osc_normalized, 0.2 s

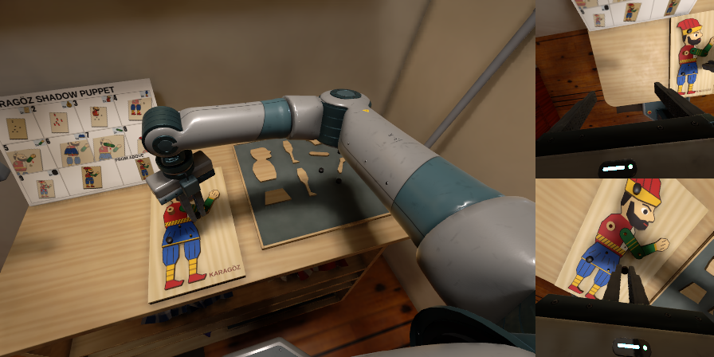R 513 58 73, 0 -1 -100, 42 -91 0, 15. L 529 410 295, 0 0 -100, 0 -100 0, 128. Base. Head -16 49. Camera 131 -19 604, 63 -18 -75, -28 -96 0

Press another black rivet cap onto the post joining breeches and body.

[0.012, 0.149, -0.050, 0.000, 0.000, 0.000, 1.00, 0.000, 0.000, 0.000, 0.000, 0.000, 0.000, -1.00, 0.000, 0.000, 0.000, 0.000, 0.000]
